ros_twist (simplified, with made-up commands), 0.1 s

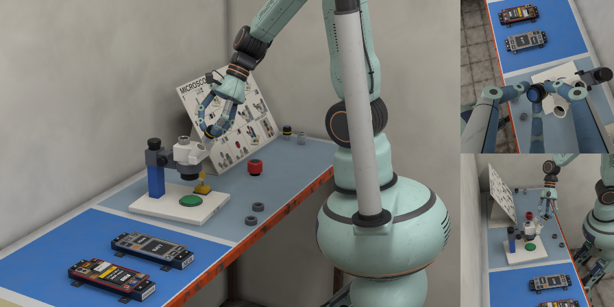R 342 12 1016, 29 47 -84, 58 -78 -24, 27, tips 0 -22 146, 18 10 146, -19 11 146. Base. Camera -305 1759 1683, 30 -88 -37, -95 -32 -1

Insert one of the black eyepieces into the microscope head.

twist: {linear: {x: 0.005, y: 0.004, z: -0.011}, angular: {x: 0.00, y: 0.00, z: 0.00}}
gripper: {position: 0.013}
thumb: {thumb_x: 0.000, thumb_y: 0.000, thumb_z: 0.000}
index: {index_x: 0.000, index_y: 0.000, index_z: 0.000}
middle: {middle_x: 0.000, middle_y: 0.000, middle_z: 0.000}
cmd_vel: {linear: {x: 0.000, y: 0.000}, angular: {z: 0.00}}
